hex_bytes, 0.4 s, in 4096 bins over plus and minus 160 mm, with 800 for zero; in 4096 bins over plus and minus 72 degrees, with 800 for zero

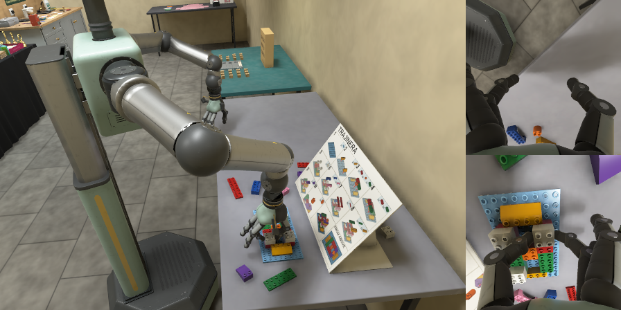R 73 763 641, -4 100 -1, -100 -4 -8, 28, tips 0 -23 144, 23 77 145, 0 23 146, -23 84 143. L -121 738 1356, 0 100 1, 68 0 73, 76, tips 0 48 145, 23 -102 129, 0 -46 146, -23 -101 131. Base. Camera 1558, -3 57 82, 100 6 0

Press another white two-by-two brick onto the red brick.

7F88037E3800800800B808007B080380084E7D980084F7F38008197E5800800800800800800655800800800800800800800800800800800800800800800
